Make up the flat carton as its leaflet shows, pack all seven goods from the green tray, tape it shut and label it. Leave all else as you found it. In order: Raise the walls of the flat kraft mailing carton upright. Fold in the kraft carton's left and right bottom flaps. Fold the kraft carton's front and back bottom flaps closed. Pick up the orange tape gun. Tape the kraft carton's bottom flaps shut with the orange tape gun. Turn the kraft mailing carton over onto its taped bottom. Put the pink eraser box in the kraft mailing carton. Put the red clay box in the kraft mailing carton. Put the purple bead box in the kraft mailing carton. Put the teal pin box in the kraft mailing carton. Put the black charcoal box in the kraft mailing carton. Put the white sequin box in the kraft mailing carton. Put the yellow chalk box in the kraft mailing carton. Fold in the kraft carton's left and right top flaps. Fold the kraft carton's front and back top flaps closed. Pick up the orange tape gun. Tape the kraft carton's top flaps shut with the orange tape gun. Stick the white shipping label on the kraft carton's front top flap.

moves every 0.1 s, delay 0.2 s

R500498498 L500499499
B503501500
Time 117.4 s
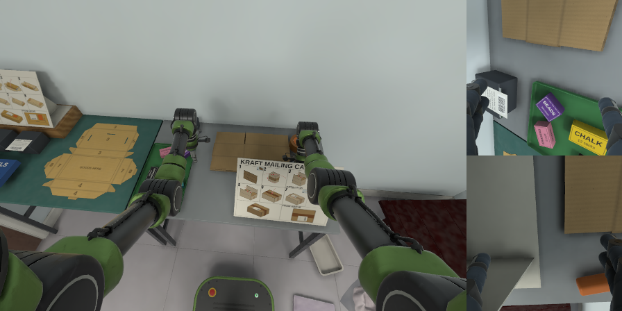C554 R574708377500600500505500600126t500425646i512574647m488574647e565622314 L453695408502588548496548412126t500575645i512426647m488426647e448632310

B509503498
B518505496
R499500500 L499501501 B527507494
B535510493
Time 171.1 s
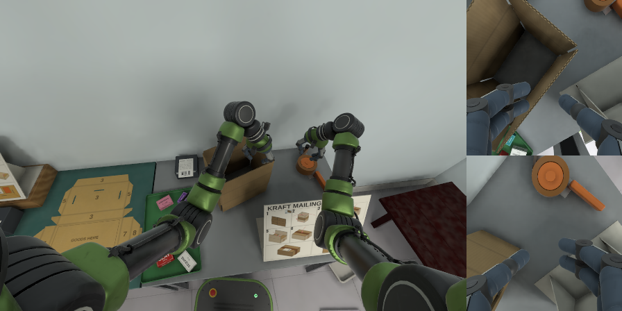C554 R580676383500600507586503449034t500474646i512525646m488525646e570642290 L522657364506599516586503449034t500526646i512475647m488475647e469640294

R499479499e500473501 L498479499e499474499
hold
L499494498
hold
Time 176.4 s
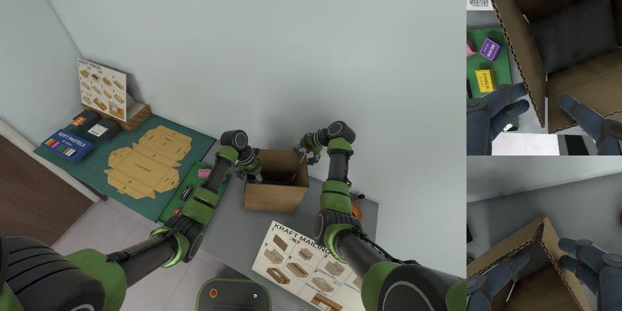C554 R579689386501600507586503448034t500474646i512525646m488525646e570642290 L516689359501600507586503449034t500526646i512475647m488475647e464646286

R468514479507478502500 L530513516505479492500
R469520477508476505500m500497500 L528518516504479487500i500504499
R472524477509476510500m500495500 L525522515502480482500
R477528480508478513500m500492500 L520527512500484480500i500509499
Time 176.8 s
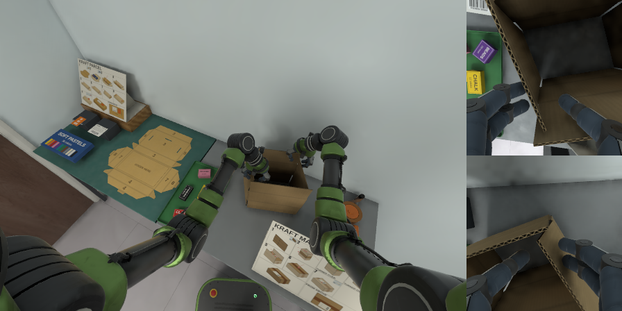C554 R571691383500599512593505463036t500474646i512525646m488529647e567645286 L524692363502599511593502463036t500526646i512471647m488475647e466645287

R482531485506482516500m500489499 L515529510498488479500i500512499
R486533487504487518500m500483499 L510533508496494479500i500514499
R489535487502492519500m500479498 L506534508496499480500i500513499m500502500
R491533489500496517500m500477498 L504531507497501485500t500498499i500505500m500500501
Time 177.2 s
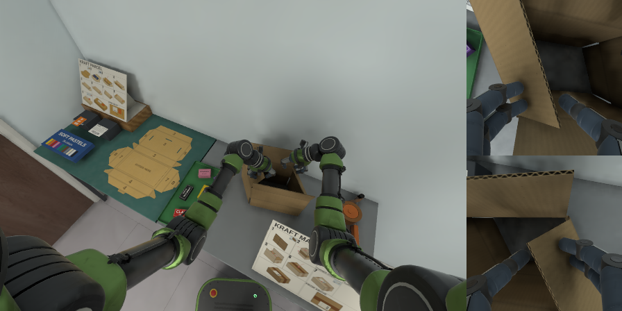C554 R565697379487597520598516488041t500474646i512526646m488538648e567647283 L532697369518597516597485482038t500526646i512469647m488473646e465646287

Rt500504499i500499500m500490500 Lt500491498i500504501m500502502
R502504506499501499500t500513496i500492498m500488500 L503504506499500500500t500483495i500506501m500505502
R503504507498502498500t500521492i500485496m500482499 Lt500478493i500509501m500508502
Rt500523491i500484495m500479499 L504503507499501501500t500478493
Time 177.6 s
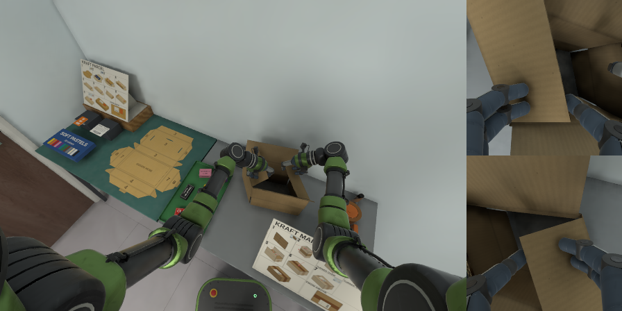C553 R565699380475594524596527498042t500473646i512525646m488539645e571646287 L533700373532594516594471485038t500531646i512474642m488477642e465647291

Lm500509500
Rt500518493i500486496m500481497
Rt500514495i500487497m500483498 Lt500481494i500512499m500512499
Rt500508498i500490498m500486499 Lt500480493i500513498
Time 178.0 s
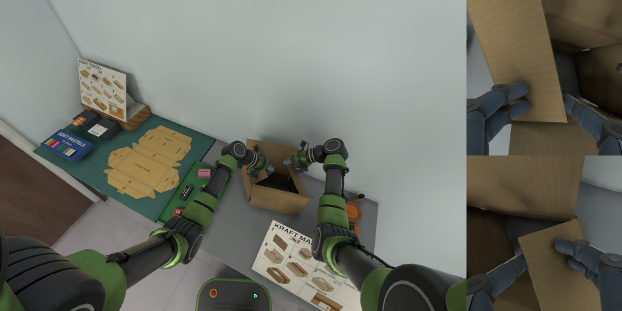C554 R565697379480595523598522497028t500483642i512521645m488535645e568646283 L531698371527595516596475487036t500526645i512472645m488475644e463646286

Rt500504499i500492499m500489499 Lt500481493
Rt500502500i500494499m500491500 Lt500483494i500513498
Rt500498501i500498500m500495500
Rt500496501i500499500m500496500
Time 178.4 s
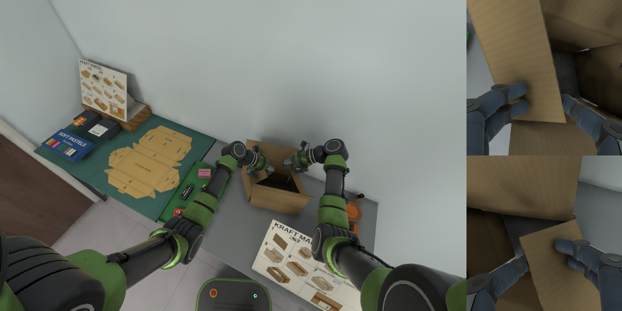C554 R565697380479595524598522497026t500485642i512521645m488535646e569647284 L532698372527595516596475487035t500524645i512471645m488474645e464646288

Rt500497501 Lt500484495i500512499m500511499
R497505497497501500500t500497501 L499506499499501500500t500486495i500511499m500510499
R500501495494503494500t500495501i500502501m500494501 L495501498498501508500t500492498i500507500m500506500
R504496494492505489500t500492501i500505501m500493501 L491495498497500514500t500501500i500503501m500500501
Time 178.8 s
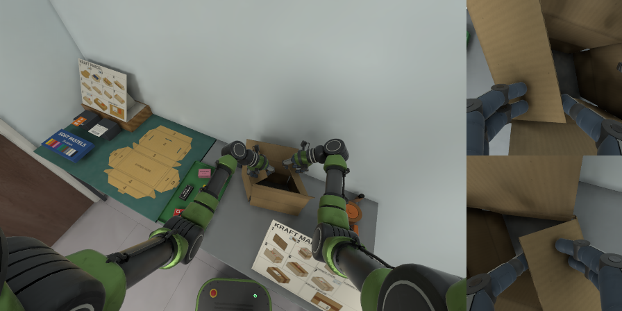C554 R565697379479595523597523497030t500482644i512522645m488536645e568646284 L532698372527595516596475487035t500525645i512471645m488474645e463646287

R507491494491506487500t500491502i500506502m500493501 L488490500497500517500t500505501i500500501m500497502
R510487493491506488500t500493501i500506501m500493500 L487486501497499515500t500508501
R511485492493504491500m500494500 L486485503497499511500t500505501m500497501
R512486490495502494500i500501500m500495500 L486487505497500507500m500499500
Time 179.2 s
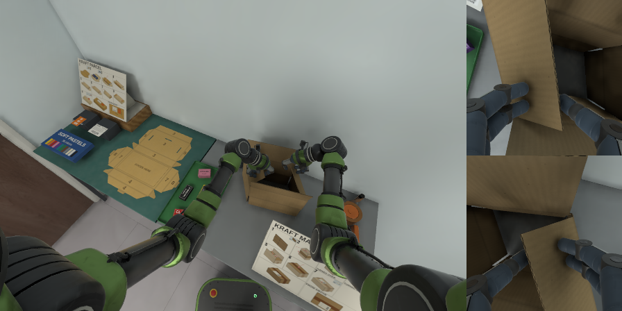C554 R566697377489598517599513492037t500475645i512525646m488532647e567647282 L529697370515598513598487488034t500524645i512473646m488474646e465645287

R511489488497501497500m500498500 L486490508498500504500
R511493487m500501500 L487492511
R510495486 L488495512499500501500
R508496488 L490496511
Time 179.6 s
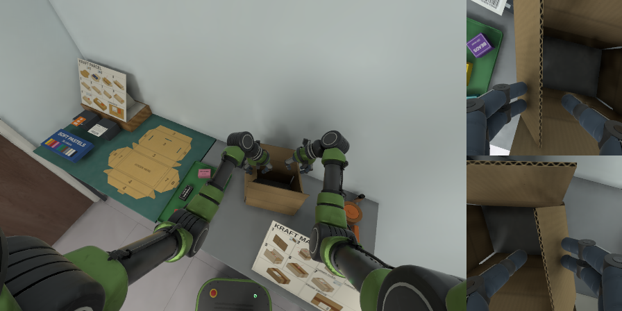C554 R571692374497599511599504488040t500471646i512528647m488527647e567647282 L525692372505599510599497488040t500529646i512472647m488472647e467643291

R505497491
L496499503
hold
hold
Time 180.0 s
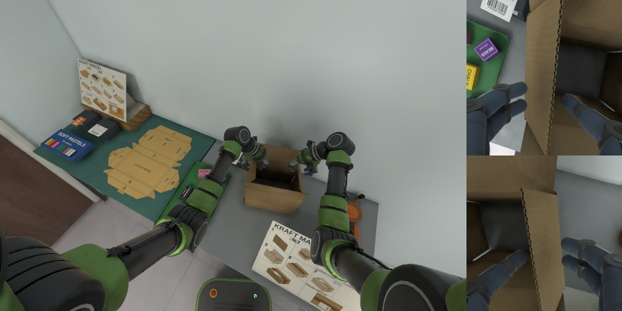C554 R574691370498599510599504488040t500471646i512528647m488528647e567648280 L522691376504599510599497488040t500529646i512472647m488472647e466641293

L499499499
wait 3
R498500500
hold
hold
R499499499
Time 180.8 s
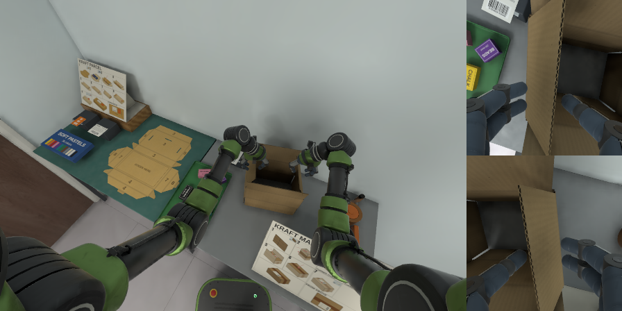C554 R574691370498599510599504488040t500471646i512528647m488528647e567648280 L522691376504599510599497488040t500529646i512472647m488472647e466641293

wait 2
R488500492501501494500 L508500506503501504500
R478501487502503489500 L516501512506502506500
R473505486504504489500 L521504512508502506500
R475509491505504493500 L520508506507503502500
